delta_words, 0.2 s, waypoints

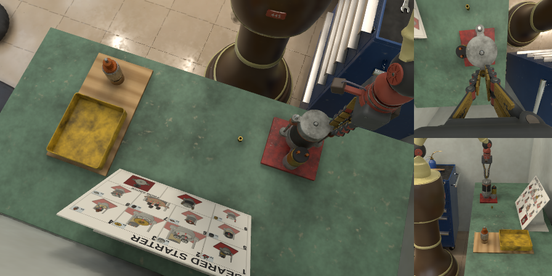R 339 691 229, 0 100 -1, 35 1 94, 11. Base. Camera 1741, 1 96 28, 100 -1 0

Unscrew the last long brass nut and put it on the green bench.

R away 2 ccw 31 close 11 B501500500
